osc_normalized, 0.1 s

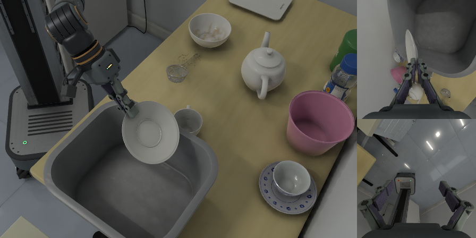R 642 -216 303, 0 0 -100, 0 -100 0, 106. L 664 361 253, 39 45 -80, -55 -58 -60, 2. Camera 1181 339 940, -56 15 -81, 19 98 5

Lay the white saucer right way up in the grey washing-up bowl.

[0.000, 0.000, 0.000, 0.000, 0.000, 0.000, -1.00, 0.061, -0.010, -0.014, -0.006, 0.001, 0.003, 1.00]
